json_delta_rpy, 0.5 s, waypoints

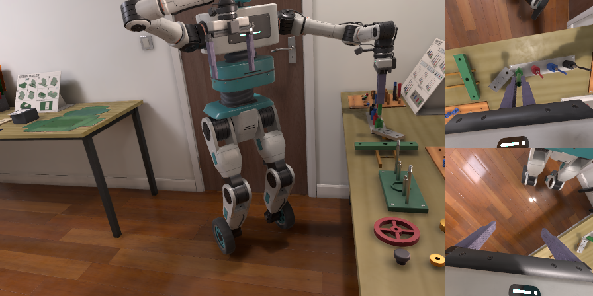R 388 -209 1076, 0 0 -100, 0 100 0, 128. L 507 349 868, 0 0 -100, -74 67 0, 13. Base. Camera 1389 -687 1264, -86 34 -39, 42 90 -13

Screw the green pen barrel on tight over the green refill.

{"left": {"position": {"x": 0.1, "y": -0.2, "z": -0.7}, "rotation": {"roll": 0.0, "pitch": 0.0, "yaw": 32.5}, "grip": 0.00}, "base": {"forward": -0.3, "left": -0.1, "turn_left": 0.0}}
